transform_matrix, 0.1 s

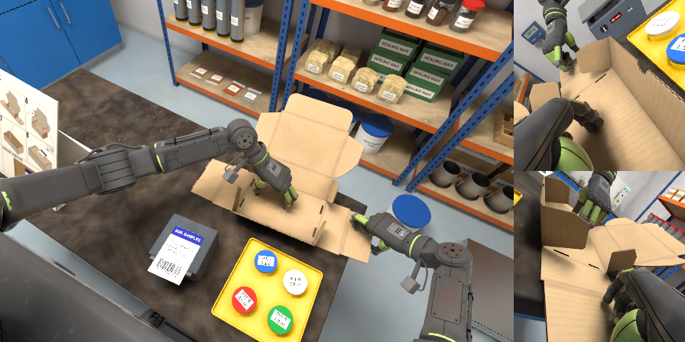R 526 -340 -2, 14 31 -94, 38 86 34, 29, tips 16 16 107, 16 78 107, 6 44 75, -10 40 66, -21 39 59. L 505 -83 17, 1 -1 -100, -7 100 -1, 73, tips 15 -3 125, 24 -91 125, 6 -91 126, -10 -40 66, -21 -39 60. Base. Camera 100 -181 702, 55 21 -81, 45 -89 7
right matrix: -0.913 0.385 0.137 0.526 0.408 0.858 0.312 -0.340 0.002 0.341 -0.940 -0.002; gripper: 0.029; thumb: 0.016 0.016 0.107; index: 0.016 0.078 0.107; middle: 0.006 0.044 0.075; ring: -0.010 0.040 0.066; little: -0.021 0.039 0.059
left matrix: -0.997 -0.070 0.010 0.505 -0.070 0.997 -0.010 -0.083 -0.010 -0.010 -1.000 0.017; gripper: 0.073; thumb: 0.015 -0.003 0.125; index: 0.024 -0.091 0.125; middle: 0.006 -0.091 0.126; ring: -0.010 -0.040 0.066; little: -0.021 -0.039 0.060
base: 0.000 0.000 0.000

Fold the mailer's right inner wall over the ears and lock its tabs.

right matrix: -0.913 0.386 0.134 0.527 0.408 0.860 0.305 -0.337 0.002 0.333 -0.943 0.010; index: 0.016 0.078 0.108; middle: 0.006 0.044 0.074; ring: -0.010 0.041 0.066
left matrix: -0.998 -0.070 0.001 0.504 -0.070 0.998 0.003 -0.081 -0.002 0.003 -1.000 0.009; gripper: 0.075; thumb: 0.014 -0.003 0.125; index: 0.024 -0.090 0.125; middle: 0.005 -0.097 0.127; ring: -0.010 -0.039 0.065; little: -0.021 -0.040 0.059
